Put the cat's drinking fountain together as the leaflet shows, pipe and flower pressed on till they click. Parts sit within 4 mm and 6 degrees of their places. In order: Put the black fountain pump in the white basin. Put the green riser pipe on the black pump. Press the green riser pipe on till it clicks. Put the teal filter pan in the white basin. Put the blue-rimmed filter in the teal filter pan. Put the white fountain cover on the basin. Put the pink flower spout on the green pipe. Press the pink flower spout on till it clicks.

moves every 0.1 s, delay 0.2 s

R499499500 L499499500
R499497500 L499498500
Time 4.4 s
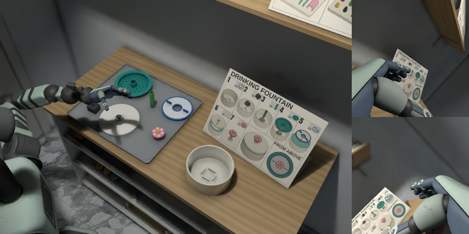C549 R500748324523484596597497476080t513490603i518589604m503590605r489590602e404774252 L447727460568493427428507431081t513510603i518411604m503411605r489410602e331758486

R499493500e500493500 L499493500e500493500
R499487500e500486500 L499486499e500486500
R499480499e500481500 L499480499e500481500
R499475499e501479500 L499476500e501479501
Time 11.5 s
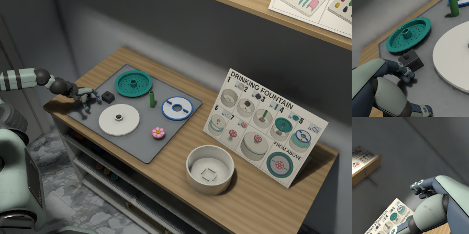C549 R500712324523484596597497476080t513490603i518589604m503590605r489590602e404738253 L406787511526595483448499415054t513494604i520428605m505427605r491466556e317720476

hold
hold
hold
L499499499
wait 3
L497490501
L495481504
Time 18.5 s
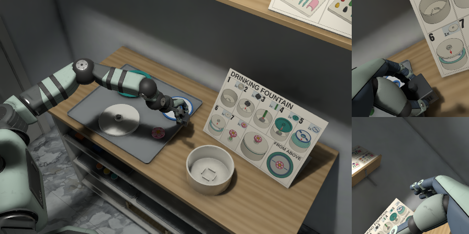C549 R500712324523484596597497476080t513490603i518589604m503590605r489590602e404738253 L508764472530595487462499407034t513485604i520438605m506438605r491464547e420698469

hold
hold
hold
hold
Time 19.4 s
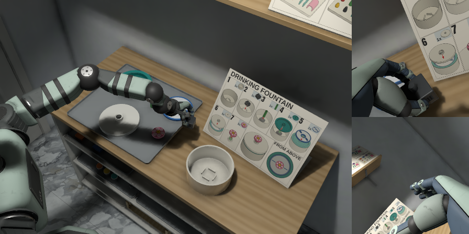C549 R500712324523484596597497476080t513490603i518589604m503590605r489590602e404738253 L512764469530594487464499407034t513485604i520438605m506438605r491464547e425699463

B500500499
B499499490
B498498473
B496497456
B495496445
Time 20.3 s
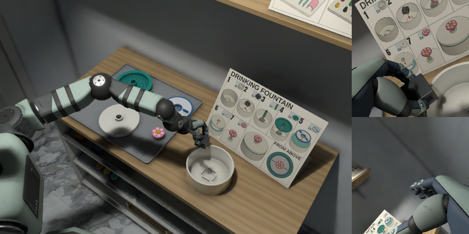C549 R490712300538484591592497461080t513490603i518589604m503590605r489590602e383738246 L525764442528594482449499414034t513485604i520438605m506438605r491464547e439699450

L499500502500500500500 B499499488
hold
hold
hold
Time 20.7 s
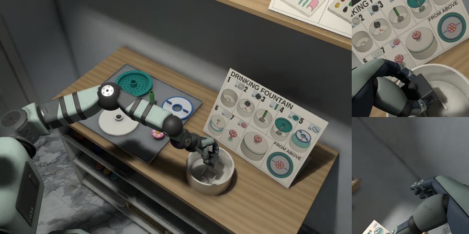C549 R482712287547484587588497452080t513490603i518589604m503590605r489590602e371738243 L531764425526594480441499419035t514485604i520438605m505438605r491464547e446699441

L498498500
hold
hold
hold
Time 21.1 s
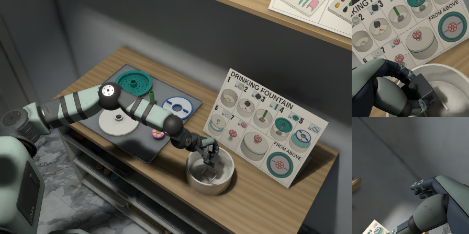C549 R483712287547484587588497452080t513490603i518589604m503590605r489590602e371738243 L531764425526594480441499419035t514485605i520438605m505438605r491464547e446699441

L499508501
L498517500500501500500
L498523500500502499500
L497527501
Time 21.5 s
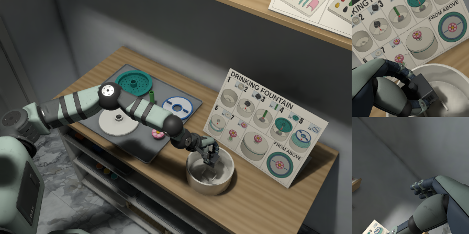C549 R483712287547484587588497452080t513490603i518589604m503590605r489590602e371738243 L531765425526594480441499419035t514485605i520438605m505438605r491464547e446700441

L498527501500501499500
L498525501
L498520500
L499513500t501477494m500510497
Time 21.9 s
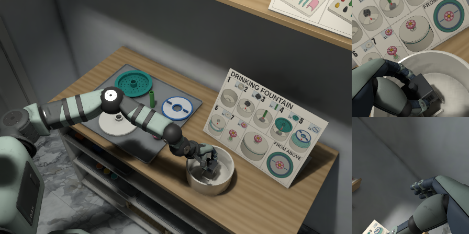C549 R483712287547484587588497452080t513490603i518589604m503590605r489590602e371738243 L531777425527594480439500420035t514485605i520438605m505438605r491464547e447706442

L499507501
L499501501
hold
hold
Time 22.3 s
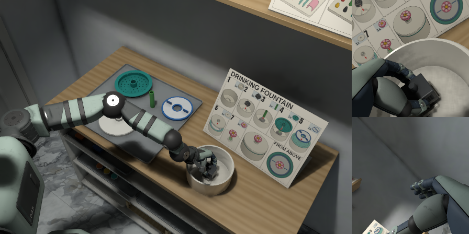C549 R483712287547484587588497452080t513490603i518589604m503590605r489590602e371738243 L531783425527594480439500421035t514485604i520438605m506438605r491464547e447709441

L498502501
L498505501501500500500
L499507501
L499506501
L499506501
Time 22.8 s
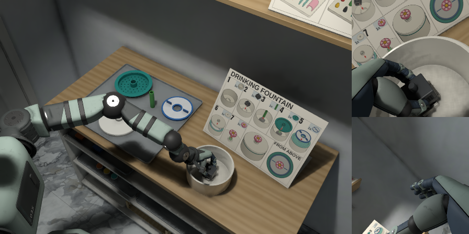C549 R483712287547484587588497452080t513490603i518589604m503590605r489590602e371738243 L531785425527594480439501421034t514485604i520438605m506438605r491464547e447710440

L499505501500501501500
hold
L498501501500500500500
hold
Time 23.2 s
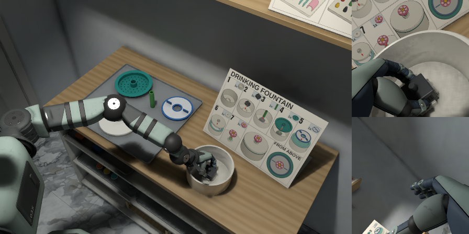C549 R483712287547484587588497452080t513490603i518589604m503590605r489590602e371738243 L531788425526595480439500421034t514485604i520438605m506438605r491464547e448712440

hold
L499500501t500483496i499508498m499507498
L499499501t500494499i500503499m500503499
Lt500501500i500499500m500499500
hold
Li500499500m500499500
L498497501t500501500i500499500m500499500
L495488503t500502500i500497500m500497500
L493477505t500506500i500494500m500494500r500501502
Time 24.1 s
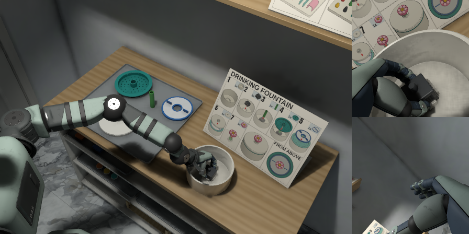C549 R483712287547484587588497452080t513490603i518589604m503590605r489590602e371738243 L531788425526595481439500421039t514488604i520436605m506436605r491464547e448712440

L491469507t499507500i500492500m500492500r500502505
L489466509t499505500r500502507e493482516
L487466512t499502500r500501505e490483519
L485468517499499499500r500500504
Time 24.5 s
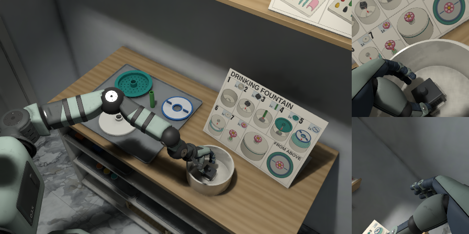C549 R483712287547484587588497452080t513490603i518589604m503590605r489590602e371738243 L528779427526595481439501421049t514492605i520430605m506431605r492465549e446706444

L480476526498498498500
L474481536498497497500
L471485543497496496500
L470487545496495495500
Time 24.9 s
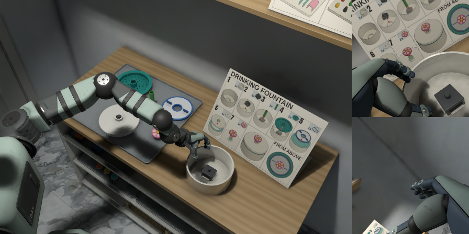C549 R483712287547484587588497452080t513490603i518589604m503590605r489590602e371738243 L522766434528594480440501420054t513494605i520427605m506428605r492466555e439698455

L470489544496495495500
L470490545497496496500e458506536
L470490545498496497500e458508531
L470491545498495497500
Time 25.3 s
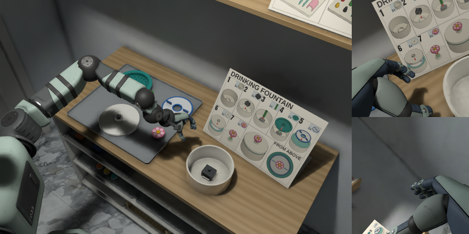C549 R482712288547484587588497452080t513490603i518589604m503590605r489590602e371738243 L509760453536591478446501416054t513494605i520427605m506427605r492466555e423696473

L470492544498495498500
L469494544499495499500
L469495543499495500500
L469496544500495501500
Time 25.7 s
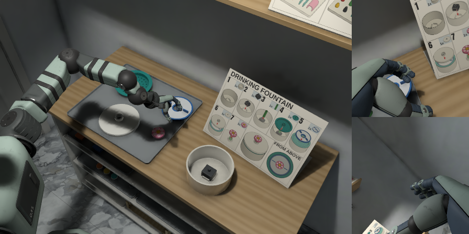C549 R482712288547484587588497452080t513490603i518589604m503590605r489590602e371738243 L496756472542588478452500412054t513494605i520427605m506427605r492466555e403700485

L469497544500495501500
L469498543501495502500
L469498543501495503500
L470500543501495503500
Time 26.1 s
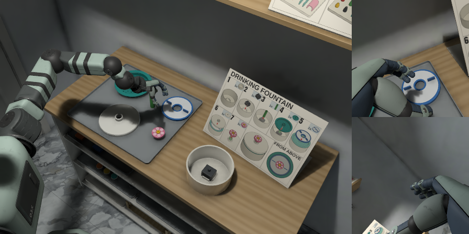C549 R482712288547484587588497452080t513490603i518589604m503590605r489590602e371738243 L482754492543588480459499409054t513494605i520427605m506427605r492466555e386705490

L472504541501495502500
L476508537502495502500
L486513526501496502500
L495516514
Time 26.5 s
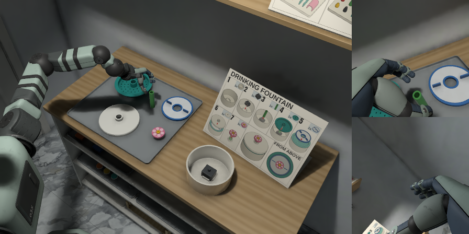C549 R482712288547484587588497452080t513490603i518589604m503590605r489590602e372738243 L469755510541590484466499406054t513494605i520427605m506427605r492466555e375710490

L499510505501499501500
L499502500501499500500
hold
hold
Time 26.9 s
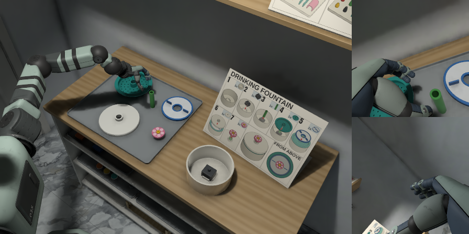C549 R483712288547484587588497452080t513490603i518589604m503590605r489590602e372738243 L466761518539591487469499405054t513494605i520427605m506427605r492466555e373712490

hold
hold
L500500499
L500500498
hold
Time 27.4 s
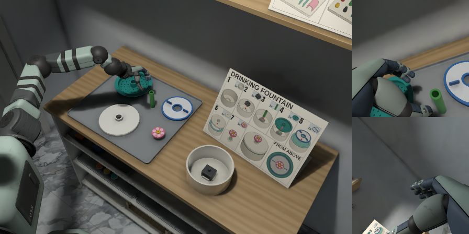C549 R482712288547484587588497452080t513490603i518589604m503590605r489590602e372738243 L466761518539591487470500405054t513494605i520427605m506427605r492466555e373712490

hold
hold
L504509498t500496500i500504500m499504500
L508519497500501500500t500495500i500505500m499505500
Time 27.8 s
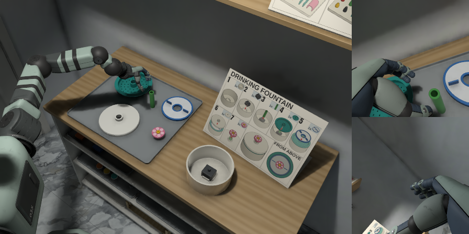C549 R482712288547484587588497452080t513490603i518589604m503590605r489590602e372738243 L466761518539591487470500405054t513494605i520427605m506427605r492466555e373712490

L510522497t500495500i500505500m500505500
L509521497t500495500i500505500m500505500
L506517497t500496500i500504500m500504500
L504511498t500496500m500503500
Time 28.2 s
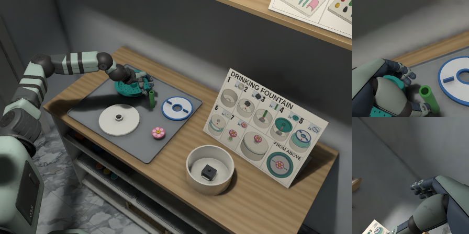C549 R483712288547484587588497452080t513490603i518589604m503590605r489590602e372738243 L470769517539591487469500405045t513490605i520433605m505432605r492466555e376711490

L502505498t500495500i499503500m500503500
L500501499t499500500i500501500m500501500
Lt500499500
hold
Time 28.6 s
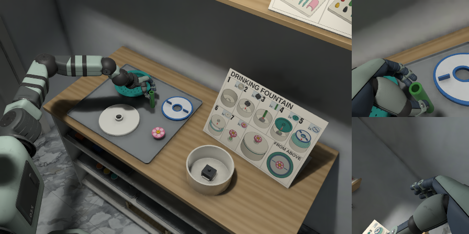C549 R482712288547484587588497452080t513490603i518589604m503590605r489590602e371738243 L472774516539591487469500405035t513485605i520437605m505437605r492466555e379710490

Lt500498500i500502500m500502500
L500500499t500495500i500505500m500505500
L500501499t500495500m500505500
Lt500495500i500505500m500505500
Lt500495500i500505500m500505500
Lt500495500i500505500m500505500
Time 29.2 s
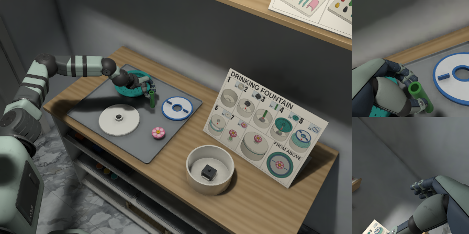C549 R482712288547484587588497452080t513490603i518589604m503590605r489590602e371738243 L472774516539591487469500405028t513481605i520441605m505441605r492466555e379710490

Lt500495500i500505500m500505500
Lt500495500i500505500m500505500
Lt500498500i500501500m500501500
Lt501490497i499504499m500504498r500500499
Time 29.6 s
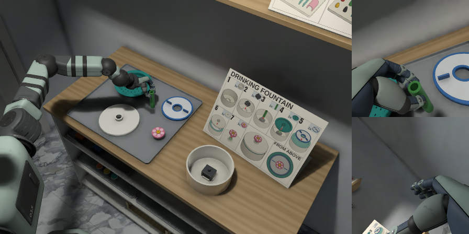C549 R482712288547484587588497452080t513490603i518589604m503590605r489590602e372738243 L472774516539591487469500405018t513477605i520446606m505446606r492466555e379710490

Lt502481493i498508497m500507496r500500497
Lt502477491i498511496m500510495
hold
Lt502478492i498512496m499512495r500500498
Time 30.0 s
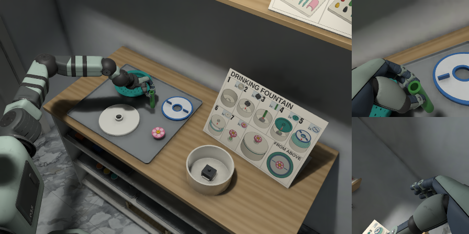C549 R482712288547484587588497452080t513490603i518589604m503590605r489590602e372738243 L472774516539591487469500405015t513475605i520447606m505447605r492466554e379710490

L499498500r500500498
L499492500r500500498
L499485500
L499481499r500499498
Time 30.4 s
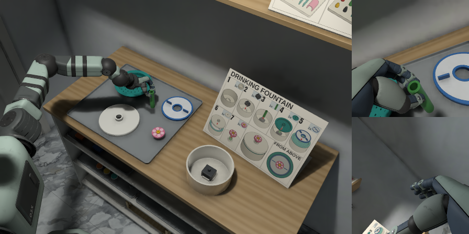C549 R482712288547484587588497452080t513490603i518589604m503590605r489590602e372738243 L472774516539591487469500405014t513474604i520448605m505447605r492466551e379710490

L500479498
L502474496
L505471492500502500500r500499498
L513476479500505500500
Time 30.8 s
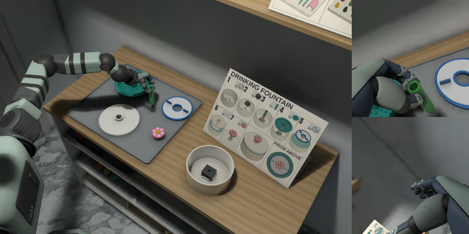C549 R482712288547484587588497452080t513490603i518589604m503590605r489590602e371738243 L472767516539591487469500405014t513474604i520448605m505448605r492465549e378710490

L521483465500508500500
L526487457500510500500
L527490456500510500500
L527491456500510500500e528492495
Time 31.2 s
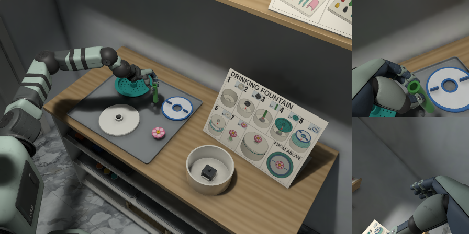C549 R482712288547484587588497452080t513490603i518589604m503590605r489590602e371738243 L478757507538591484462500407014t513474604i520448605m505448605r491464547e383706490

L527492455500510500500e530492493
L527494456500510500500e528490491
L528493456500510499500e529489489
L527494456499510500500
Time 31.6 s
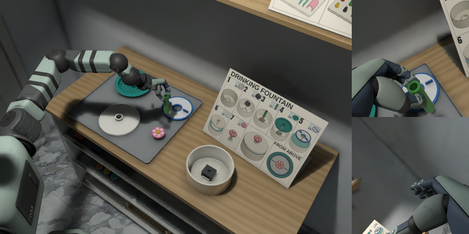C549 R483712288547484587588497452080t513490603i518589604m503590605r489590602e371738243 L490753488535591479449500414014t513474604i520448605m505448605r492464547e395702488

L527495456499510500500
L527496456500510500500
L527496455500510500500
L527497456500509499500
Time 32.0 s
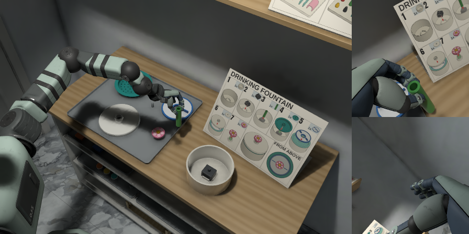C549 R483712288547484587588497452080t513490603i518589604m503590605r489590602e371738243 L503751468532591473436499423014t513474604i520448605m505448605r492464547e408697482

L527498456500509499500
L527498456500509500500
L527498456500509500500
L525499459500509500500e527503472
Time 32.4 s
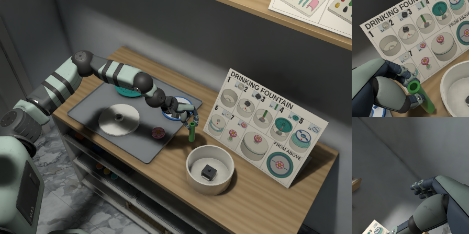C549 R483712288547484587588497452080t513490603i518589604m503590605r489590602e371738243 L515750449528591469426500433014t513474604i520448605m505448605r492464547e422694473

L522498463500508499500
L518499470500506499500
L512499480500504500500
L505499490
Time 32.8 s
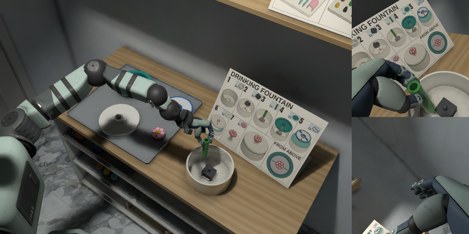C549 R483712287547484587588497452080t513490603i518589604m503590605r489590602e371738243 L527750430523591466417500444014t513474604i520448605m505448605r492464547e434694461

hold
L499499501499500499500
hold
hold
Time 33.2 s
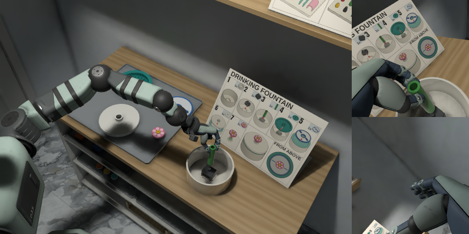C549 R483712287547484587588497452080t513490603i518589604m503590605r489590602e371738243 L531750424521591465415499447014t513474604i520448605m505448605r492464547e438693456

hold
hold
L498500502
hold
L498499502
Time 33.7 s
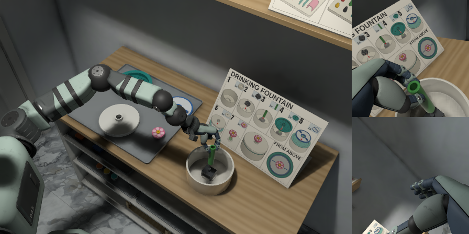C549 R483712287547484587588497452080t513490603i518589604m503590605r489590602e371738243 L531750424522591464415500447014t513474604i520448605m505448605r492464547e437694456

hold
L499499501
hold
L498505500501500500500t501478492i498512496r500499500
L498514499503500499500
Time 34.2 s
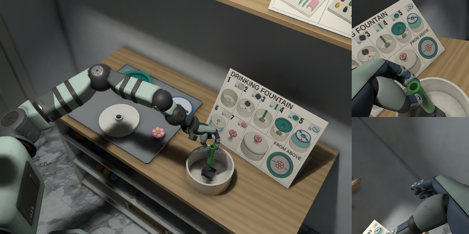C549 R483712287547484587588497452080t513490603i518589604m503590605r489590602e371738243 L531750425522591464415500447014t513474604i520448605m505448605r492464547e437694457

L498520499504500499500
L498521500502500499500
L498518501
L499512501
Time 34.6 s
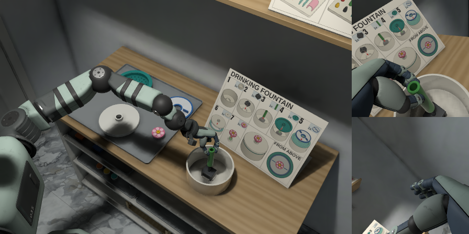C549 R482712287547484587588497452080t513490603i518589604m503590605r489590602e371738243 L530755425523592468415502447014t512474604i520448605m505447605r491463547e438696456

L499509501
L499507500
L499506500
L498506501
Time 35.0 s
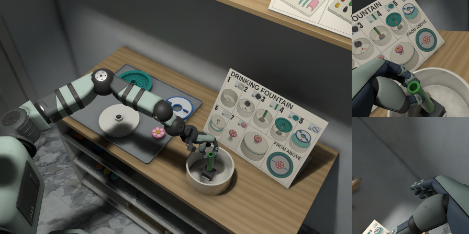C549 R483712287547484587588497452080t513490603i518589604m503590605r489590602e371738243 L530762425523592468415503447014t512474604i520448605m505447605r491463547e439699457

L498505501
hold
hold
Lt502483495i498509497m500509497
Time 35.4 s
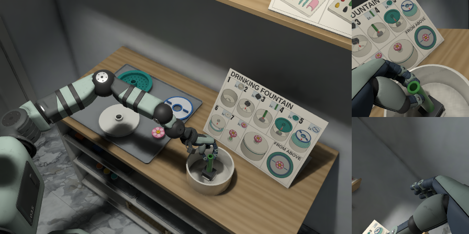C549 R483712287547484587588497452080t513490603i518589604m503590605r489590602e371738243 L530765425523592468415503447014t512474604i520448605m505447605r491463547e439700457

L499498501t501494499i499503499m500503499
Lt500501500i500499500m500499500
hold
Li500499500m500499500
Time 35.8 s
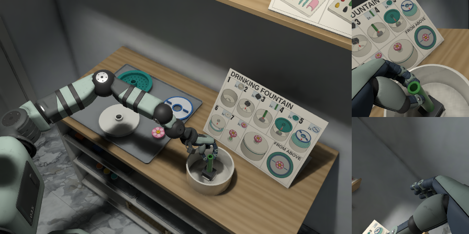C549 R483712287547484587588497452080t513490603i518589604m503590605r489590602e371738243 L530765425523592468415503447016t512476605i520448605m505447605r491463547e439700457

L499498500501500500500t500500499i500499500m500499500
L500495500503500502500t500502500i500497500m500497500
L500490500506500504500t500506500i500493500m500493500r500501502
L499486499509500506500t501509500i500491500m500491500r500502505
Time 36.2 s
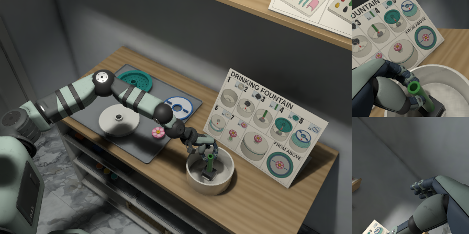C549 R483712288547484587588497452080t513490603i518589604m503590605r489590602e371738243 L530764425522592469415503447019t512477604i520445606m505445606r491463547e439700456

L499483498511500508500t501510500i500490500m500490500r500502506
L496486496511500508500r500501505
L493490495510500508500t500504500r500501503
L490496494509500507500t500502500r500500502
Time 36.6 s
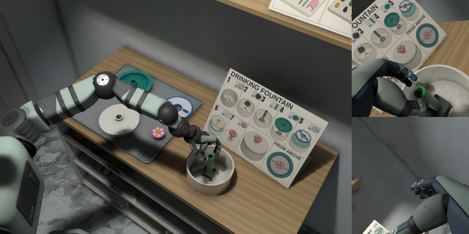C549 R483712287547484587588497452080t513490603i518589604m503590605r489590602e371738243 L530758424513598482415502447039t512486605i520435606m505435606r492466552e442694448

L488501492507500505500
L490504494505499503500r500500501
L494505497503499502500
L497507499
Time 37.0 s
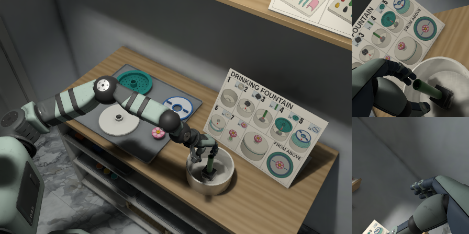C549 R483712287547484587588497452080t513490603i518589604m503590605r489590602e371738243 L526758422504600495415500447043t512489605i520433606m505433606r492466555e445691440

L498508501
L497510501
L498513500m501498501
L498516500i500499500
